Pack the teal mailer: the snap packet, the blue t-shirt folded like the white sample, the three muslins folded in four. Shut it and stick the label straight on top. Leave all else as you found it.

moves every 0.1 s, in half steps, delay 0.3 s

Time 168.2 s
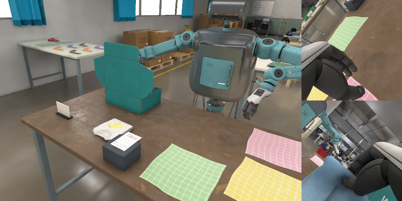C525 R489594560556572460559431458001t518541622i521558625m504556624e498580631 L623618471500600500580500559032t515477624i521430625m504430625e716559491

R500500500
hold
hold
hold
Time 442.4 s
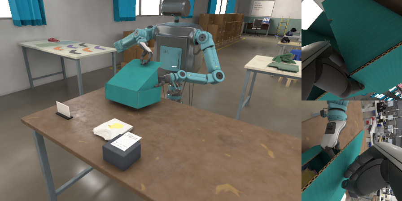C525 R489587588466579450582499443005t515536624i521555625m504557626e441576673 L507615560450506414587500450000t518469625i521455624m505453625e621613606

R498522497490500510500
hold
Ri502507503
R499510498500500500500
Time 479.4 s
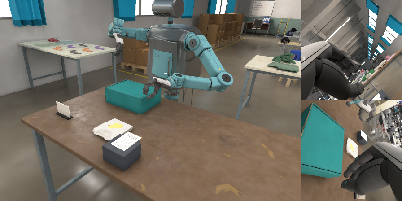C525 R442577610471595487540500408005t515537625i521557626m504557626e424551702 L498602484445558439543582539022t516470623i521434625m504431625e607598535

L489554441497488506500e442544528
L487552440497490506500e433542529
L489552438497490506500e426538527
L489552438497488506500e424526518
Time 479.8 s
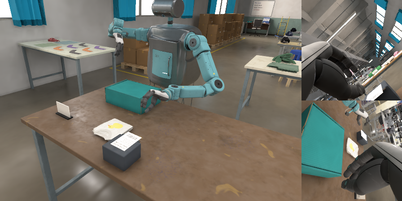C525 R442577610471595487540500408005t515537625i521557626m504557626e424551702 L495613470448554434536584540029t515475625i521431626m504431626e598607540

L489552447497490506500e436506499
L493532466
L498510487
hold
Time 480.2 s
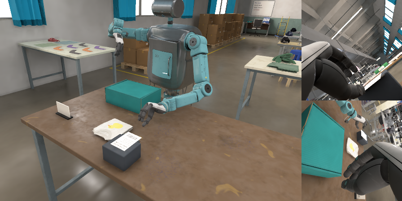C525 R442577610471595487540500408005t515537625i521557626m504557626e424551702 L493624457451551429529586542029t515476625i521431626m504431626e582615545

L501500501500498500500
hold
L500500500
L499500499t500499500i500501500m500501500
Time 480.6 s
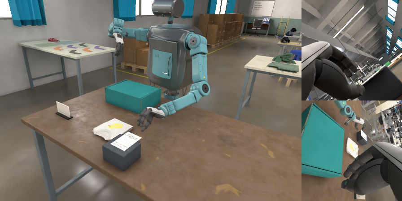C525 R442577610471595487540500408005t515537625i521557626m504557626e424551702 L492627454451550428528587541029t515476625i521431626m504431626e578614543

L492506490
L485514481
L483518477t500499500
L482518475
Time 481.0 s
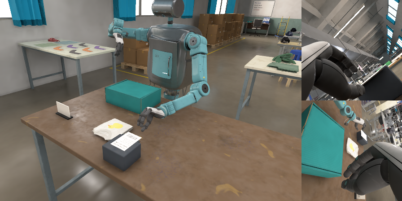C525 R442577610471595487540500408005t515537625i521557626m504557626e424551702 L492627454452550428527587542029t515475625i521432625m504431626e578614544

L480510471
L479504467
L477500466
L479500467t500496500i500503500m500504500
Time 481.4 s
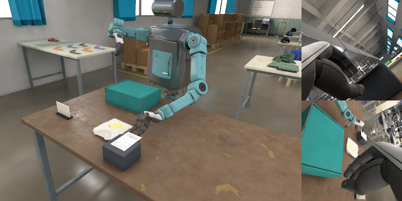C525 R442577610471595487540500408005t515537625i521557626m504557626e424551702 L488630449452550428527587541027t515474625i521432625m504432626e573611539

L486496479t500494500i500505500m500506500
L495496493i500505500m500506500
L500498500t500495500i500506500m500506500
Lt500495500i500506500m500506500
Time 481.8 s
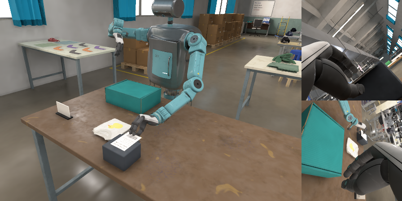C525 R442577610471595487540500408005t515537625i521557626m504557626e424551702 L484630442452550428527587541024t515473625i521433626m504434626e564605533

L500500500t500495500i500506500m500506500
Lt500495500i500506500m500506500
Lt500495500i500506500m500506500
Lt500495500i500506500m500506500
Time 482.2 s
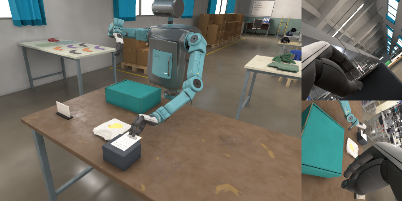C525 R442577610471595487540500408005t515537625i521557626m504557626e424551702 L484630442452550428527587541010t515466625i521441626m504441626e563604532

Lt500494499m500502499
Lt500495498i500504498m500503498
Lt501489496i500507497m501505497
Lt502485494i499511495m501507496
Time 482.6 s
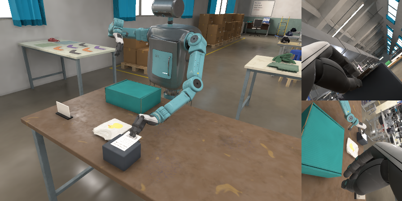C525 R442577610471595487540500408005t515537625i521557626m504557626e424551702 L484630442452550428527587541001t515462625i521446626m504447627e564604532

hold
hold
Lm500507497
hold
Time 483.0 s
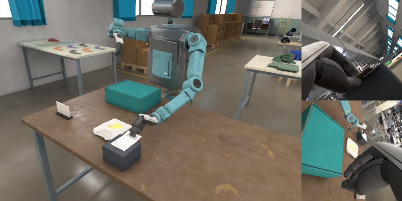C525 R442577610471595487540500408005t515537625i521557626m504557626e424551702 L484629442452549428527587541000t516460624i521447626m504447626e563604532

hold
L499496499503500497500
L496488496
L495482493504500498500
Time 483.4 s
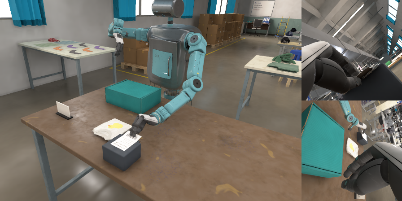C525 R442577610471595487540500408005t515537625i521557626m504557626e424551702 L484629442452549428527587541000t515459624i521447626m504447626e563604532

L495480493506500497500
L495480493506500497500
L495478493506500497500
L495478493506500497500
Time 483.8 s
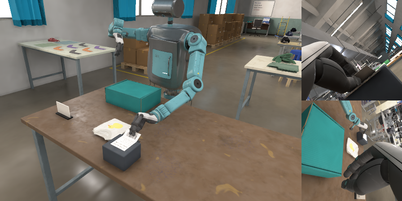C525 R442577610471595487540500408005t515537625i521557626m504557626e424551702 L483627441453552429529585543000t515459624i521448625m504448625e564604532

L495480493506500497500
L495482493504500496500
L495482493503500497500
L497486494501500499500e490500502
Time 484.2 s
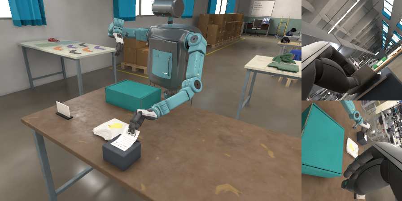C525 R442577610471595487540500408005t515537625i521557626m504557626e424551702 L482623440454556431531583547000t515458624i521448625m504448625e563605534

L499494499e494502503
hold
hold
hold
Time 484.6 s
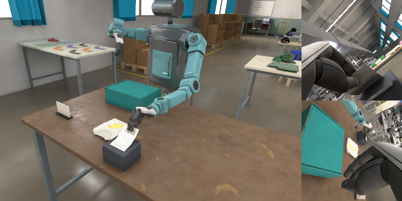C525 R442577610471595487540500408005t515537625i521557626m504557626e424551702 L481620438455559433533581549000t515458624i521448625m504448625e560606535

hold
L498490496501500499500
L497482494504500498500
L495478493504500498500
L496482496503500497500
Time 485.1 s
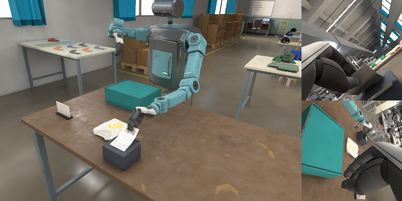C525 R442577610471595487540500408005t515537625i521557626m504557626e424551702 L481620438455559433533581549000t515458624i521448625m504448625e559606535

L494478495504500496500
L498478493506500497500
L500474494
L500470500501500499500
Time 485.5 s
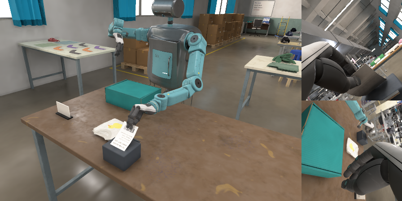C525 R442577610471595487540500408005t515537625i521557626m504557626e424551702 L480616437456561434534579550000t515458624i521448625m504448625e563602530

L500466503501500499500
L503464506
L508464515
L514460529499500501500
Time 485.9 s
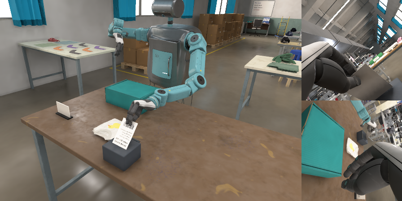C525 R442577610471595487540500408005t515537625i521557626m504557626e424551702 L480610437457563435535578552000t515458624i521448625m504448625e566597525

L519460536497502503500
L519462539496502502500
L518468546496500502500
L518474557496500504500
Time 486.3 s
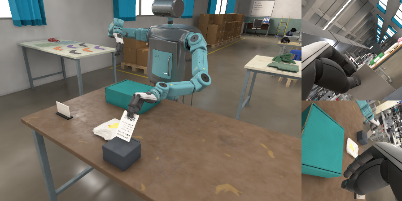C525 R442577610471595487540500408005t515537625i521557626m504557626e424551702 L482603440457563435535577553000t515458624i521448625m504448625e572594523

L518476563496500504500
L518476563496500502500
L517478562496500502500e537500507
L517480559497500503500
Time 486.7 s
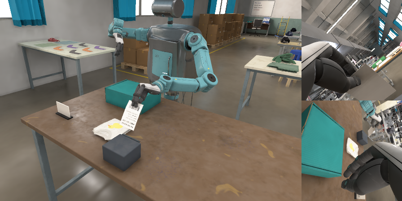C525 R442577610471595487540500408005t515537625i521557626m504557626e424551702 L486595450455560434534580550000t515458624i521448625m504448625e582595524

L510488536
L503496511
L500500500
hold
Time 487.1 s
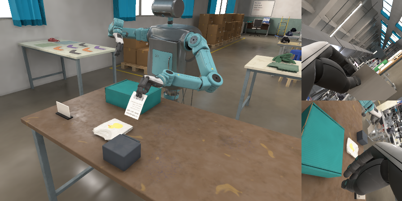C525 R442577610471595487540500408005t515537625i521557626m504557626e424551702 L490590463454558432532582548000t515458624i521448625m504448625e589596526

B499499501
B494494507
Lt501489496 B486484517
B476474529
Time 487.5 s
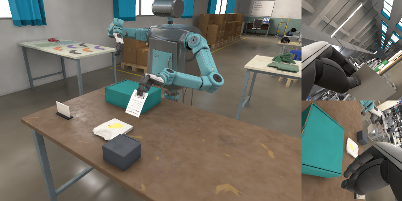C525 R442577610471595487540500408005t515537625i521557626m504557626e424551702 L490590465454558432532582548000t515458624i521448625m504448625e590596526

B468465538
B463459544
B462457547
B463458546
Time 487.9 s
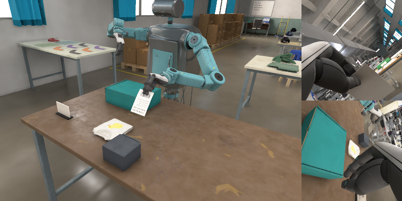C525 R443577612472595486545500411005t515537625i521557626m504557626e421551705 L499590470458558430530582550000t515458624i521448625m504448625e596596537

B467463540
B474471532
B483481521
B493492509
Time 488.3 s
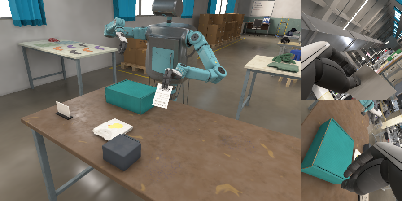C525 R447577624474595482557500418005t515537625i521557626m504557626e412551711 L522590491468558425522582553000t515458624i521448625m504448625e609596569

hold
hold
hold
hold
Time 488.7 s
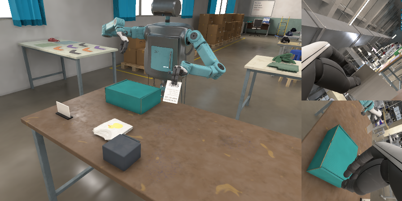C525 R448577630476595480562500422005t515537625i521557626m504557626e407551714 L532590502473557423519582554000t515458624i521448625m504448625e613596586

hold
hold
R497510481502498499500t500499500i500501500m500501500 L481502522500502500500
R492518462503496498500t500493500i500507500m500507500 L459502548500506500500
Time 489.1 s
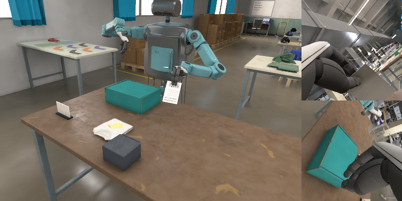C525 R449577629476595480562500422005t515537625i521557626m504557626e407551714 L532590501473558423519582554000t515458624i521448625m504448625e613596585

R491524453502494496500t500488500i500513500m500513500 L449504557500506500500
R490522452502494496500i500511500 L450504556500506500500
R491522453503496498500 L450504556500506500500e477518505
R491522453503496498500 L450504556500508500500
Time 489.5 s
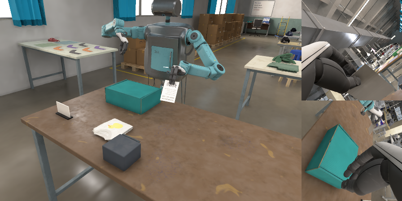C525 R448579625477595481563500423008t515535625i521558626m504558625e407553710 L528590506471558423520582554000t515458624i521448625m504448625e612598586

R491522453503494498500 L452504555500508500500
R491522453501494497500 L450504556500506500500
R492522455501494497500 L450504556500506500500
R491522453502496496500 L450502556500506500500e467518507
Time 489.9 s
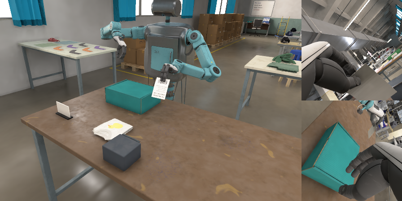C525 R446584615480596483566501425029t515525625i521569626m504570626e407556701 L517591518468557425522582553000t515458624i521448625m504448625e606602588

R493520452503496498500 L452504555500506500500
R493522452503494498500 L452504555500508500500
R491522453502494499500 L452504558500508500500
R491522453501496497500 L452504558500506500500
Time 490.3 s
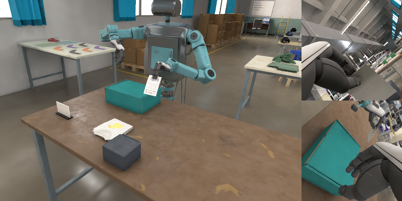C525 R444589605483597484569500428030t515525625i521569626m504570626e408559692 L506592530465558426525582552000t515458624i521448625m504448625e599607590

R491522453502496496500 L450504556500506500500e459514514
R491522453503494498500 L452504555500508500500e460512512
R491520453503494498500 L452504555500508500500e459512514
R491522453501496497500 L452504555500506500500e457512518
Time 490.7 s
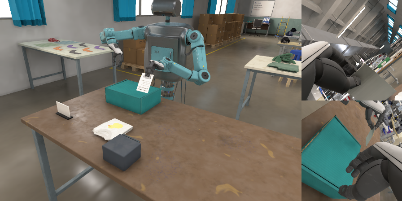C525 R443593595485598485572500431030t515525625i521569626m504570626e410561683 L496592542461557428527582551000t515458624i521448625m504448625e590611593

R491522453501496497500 L452502555500506500500
R492522455503494498500 L450504556500508500500
R491520453503494498500 L450504556500508500500
R492520455502496499500 L454504551500506500500
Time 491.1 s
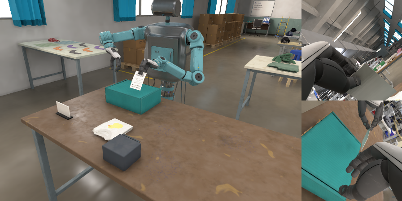C525 R441598585488599487575500433030t515525625i521569626m504570626e414563674 L485593554458557430530582549000t515458624i521448625m504448625e581614597

R494512473500498500500 L471502533
R499504491
R500500500500500500500
R500500500 Lt502490496i499510495m501507496
